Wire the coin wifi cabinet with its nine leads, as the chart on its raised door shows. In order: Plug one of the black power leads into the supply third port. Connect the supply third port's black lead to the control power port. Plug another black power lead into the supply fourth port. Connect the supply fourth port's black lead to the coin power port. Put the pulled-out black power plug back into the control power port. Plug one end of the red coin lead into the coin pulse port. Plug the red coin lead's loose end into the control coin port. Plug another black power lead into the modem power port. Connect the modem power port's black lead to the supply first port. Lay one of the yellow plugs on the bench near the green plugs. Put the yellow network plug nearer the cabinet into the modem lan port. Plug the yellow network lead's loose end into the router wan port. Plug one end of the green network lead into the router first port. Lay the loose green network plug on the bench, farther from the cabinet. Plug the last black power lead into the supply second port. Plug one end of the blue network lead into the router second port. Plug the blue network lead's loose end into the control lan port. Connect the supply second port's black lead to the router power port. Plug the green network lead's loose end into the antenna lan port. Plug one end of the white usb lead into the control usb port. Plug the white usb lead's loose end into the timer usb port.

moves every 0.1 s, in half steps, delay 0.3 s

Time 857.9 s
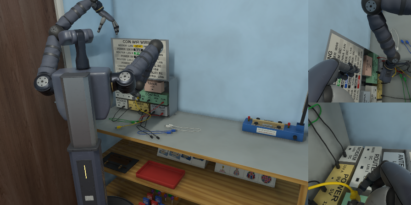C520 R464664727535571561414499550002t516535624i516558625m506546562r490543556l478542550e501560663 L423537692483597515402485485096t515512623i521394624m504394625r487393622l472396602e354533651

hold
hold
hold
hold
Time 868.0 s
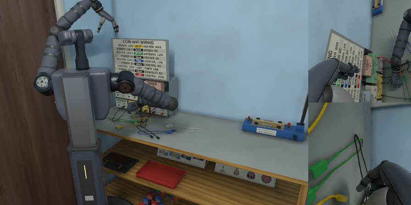C520 R453700724502572569400499504016t515525624i515568626m507544574r490540566l479539560e522644630 L423537692483597515402485485096t515512623i521394624m504394625r487393622l472396602e354534651

R499512502
R500506500
hold
hold
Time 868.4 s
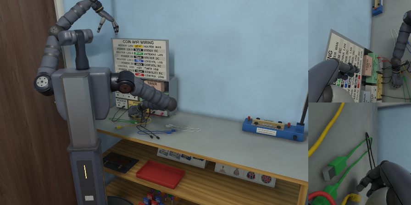C520 R454706725501572569400499503016t515525624i515568626m507544574r490540566l479539560e520645632 L422537692483597515402485485096t515512623i521394624m504394625r487393622l472396602e354534651

hold
R500500500497500500500t500504500i500494500
R500500500494502500500
Ri500493500
Rt500504500i501493500
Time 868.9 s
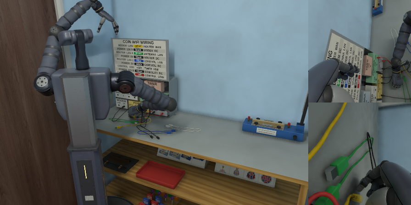C520 R454706725502573568400499503013t515527624i515566626m507544574r490540566l479539560e520645632 L422537692483597515402485485096t515512623i521394624m504394625r487393622l472396602e354534651

Rt500504500i501493500
Rt500504500i501493499
Rt500504500i501494499
Rt501509497i502489496m500500499r500500499l500500499
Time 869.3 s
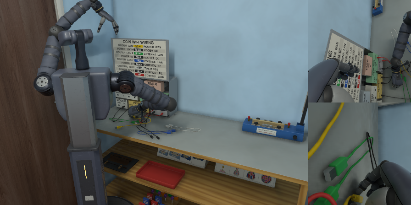C520 R454706725502574567400499504006t515531624i516559626m507544574r490540566l479539560e520645632 L422537692483597515402485485096t515512623i521394624m504394625r487393622l472396602e354534651

R501492498t502519493i504480492m500500497r500500497l500500497
R500484497t503527488i505473486l501500497
R497466500m500500497r500500497
R492448503499498502500t504525490i503473486m500500497r500500497l501501497
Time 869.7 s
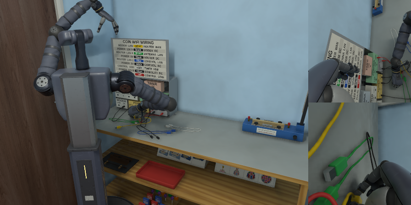C520 R454705725502574567400499504001t516533624i518555626m507544573r490540565l479539558e520645632 L422537692483597515402485485096t515512623i521394624m504394625r487393622l472396602e354534651

R471432512502494504500m500500497
R446426519502492507500m500500497r500500497l500500498
R421438530501492508500t505526489m500500497r500500497l500500498
R405456536501492508500
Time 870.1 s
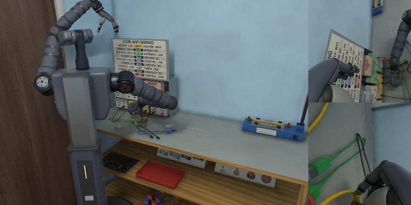C520 R451695726500574568400498502000t514534624i516554625m507544569r491540561l479540555e522643633 L423537692483597515402485485096t515512623i521394624m504394625r487393622l472396602e354534651

R398478541502492507500m500500497r499501498l500501498
R398494544503492508500
R401510547503492508500
R406524551503492508500m500501498r500501499l500501499
